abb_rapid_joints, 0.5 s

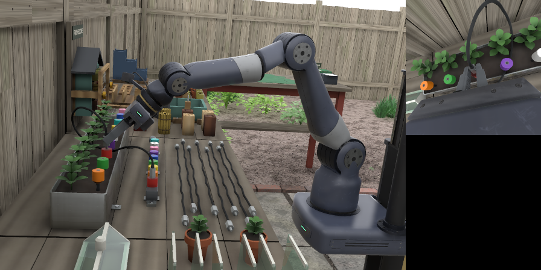R joints -15 40 58 -15 38 25, 738 146 151, 70 2 -71, -1 -100 -3, 15. Torso joints 388. Base. Camera 626 1259 472, -11 -96 -26, -99 9 7
MoveAbsJ [-15.2,40.2,58.5,-15.4,38.3,24.6], vmax, fine, tool0;
g_MoveTo 15.2;
Set_torso [388.0];
Set_base [0.0,0.0,0.0];

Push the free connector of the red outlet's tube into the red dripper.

MoveAbsJ [-14.9,42.9,57.1,-13.5,40.4,22.9], vmax, fine, tool0;
g_MoveTo 0.2;
Set_torso [387.1];
Set_base [-0.1,-0.1,0.0];
